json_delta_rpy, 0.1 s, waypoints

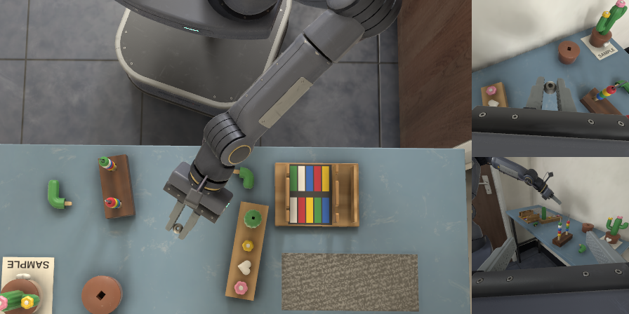R 356 -316 277, 34 93 -11, 94 -33 11, 110. L 610 207 192, 76 -19 -63, -24 -97 0, 18. Base. Camera 604 321 1434, -12 -5 -99, -34 94 0

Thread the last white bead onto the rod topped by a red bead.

{"right": {"position": {"x": 0.0, "y": 0.6, "z": 0.2}, "rotation": {"roll": 0.0, "pitch": -0.1, "yaw": 0.0}}, "left": {"position": {"x": 0.4, "y": -32.0, "z": 4.4}, "rotation": {"roll": 0.0, "pitch": 0.1, "yaw": -1.6}, "grip": 0.14}, "base": {"forward": -0.3, "left": 0.1, "turn_left": 0.0}}
